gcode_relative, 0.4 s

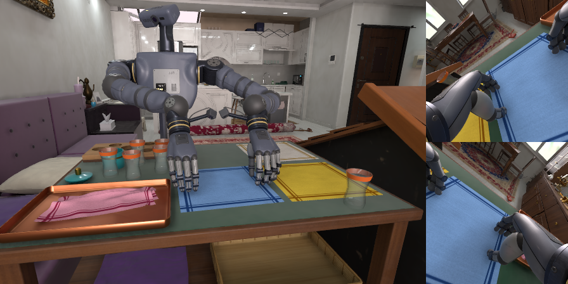R 685 130 15, 2 7 -100, 99 15 3, 47, tips 15 15 124, 21 78 125, 4 78 125, -12 79 122, -27 81 109. L 658 314 16, 4 -7 -100, -99 -14 -3, 47, tips 15 -16 125, 21 -78 125, 4 -78 125, -12 -79 122, -28 -80 109. Base. Camera 1282 155 286, -96 5 -26, 6 100 0

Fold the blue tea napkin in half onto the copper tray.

T1 G91 G1 X-0.3 Y-0.3 Z-1.0 A0.0 B0.0 C0.0 S24.8
T1 M100 (thumb) -0.2 4.8 1.0
T1 M100 (index) 0.0 -7.1 0.0
T1 M100 (middle) 0.0 -9.0 0.0
T1 M100 (ring) 0.0 -8.2 0.1
T1 M100 (little) 0.1 -10.5 0.0
T2 G91 G1 X0.2 Y-0.3 Z0.3 A0.0 B0.0 C0.0 S32.8
T2 M100 (thumb) 0.5 -8.1 -0.2
T2 M100 (index) 0.0 8.9 0.0
T2 M100 (middle) 0.0 8.8 0.0
T2 M100 (ring) 0.0 10.5 0.1
T2 M100 (little) -0.1 9.0 0.0
